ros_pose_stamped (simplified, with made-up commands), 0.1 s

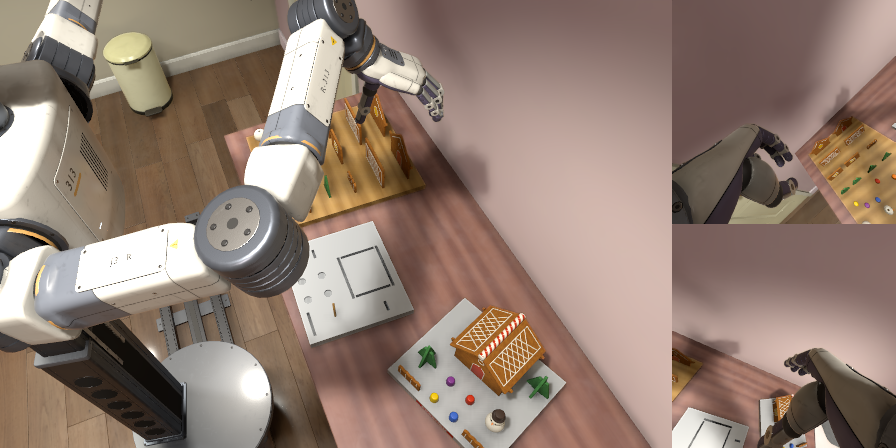R 624 37 487, 0 0 -100, 100 0 0, 96, tips 15 -12 123, 21 106 124, 4 106 125, -13 107 122, -28 104 102. L 457 514 529, 0 0 -100, -100 -2 0, 23, tips 15 -28 125, 24 -66 126, 7 -66 125, -10 -40 66, -22 -39 59. Base. Camera 463 -589 1070, 4 59 -81, 98 -16 -7
right_pose: {position: {x: 0.6240, y: 0.0366, z: 0.4866}, orientation: {x: -0.707, y: -0.707, z: 0.000, w: 0.000}}
right_gripper: {position: 0.0960}
right_thumb: {thumb_x: 0.0149, thumb_y: -0.0120, thumb_z: 0.1231}
right_index: {index_x: 0.0211, index_y: 0.1056, index_z: 0.1242}
right_middle: {middle_x: 0.0039, middle_y: 0.1063, middle_z: 0.1253}
right_ring: {ring_x: -0.0126, ring_y: 0.1067, ring_z: 0.1216}
right_little: {little_x: -0.0281, little_y: 0.1044, little_z: 0.1022}
left_pose: {position: {x: 0.4566, y: 0.5143, z: 0.5289}, orientation: {x: -0.715, y: 0.699, z: 0.000, w: 0.000}}
left_gripper: {position: 0.0228}
left_thumb: {thumb_x: 0.0151, thumb_y: -0.0281, thumb_z: 0.1245}
left_index: {index_x: 0.0239, index_y: -0.0658, index_z: 0.1255}
left_middle: {middle_x: 0.0065, middle_y: -0.0659, middle_z: 0.1255}
left_ring: {ring_x: -0.0097, ring_y: -0.0400, ring_z: 0.0664}
left_little: {little_x: -0.0216, little_y: -0.0388, little_z: 0.0594}
base: {forward: 0.0000, left: 0.0000, turn_left: 0.000}

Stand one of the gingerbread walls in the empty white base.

right_pose: {position: {x: 0.6240, y: 0.0366, z: 0.4867}, orientation: {x: -0.707, y: -0.707, z: 0.000, w: 0.000}}
left_pose: {position: {x: 0.4566, y: 0.5159, z: 0.5279}, orientation: {x: -0.715, y: 0.699, z: 0.000, w: 0.000}}
left_gripper: {position: 0.0226}
left_thumb: {thumb_x: 0.0150, thumb_y: -0.0284, thumb_z: 0.1245}
left_index: {index_x: 0.0239, index_y: -0.0650, index_z: 0.1255}
left_middle: {middle_x: 0.0068, middle_y: -0.0663, middle_z: 0.1255}
left_ring: {ring_x: -0.0099, ring_y: -0.0402, ring_z: 0.0663}
left_little: {little_x: -0.0215, little_y: -0.0388, little_z: 0.0593}
base: {forward: 0.0001, left: -0.0002, turn_left: 0.000}
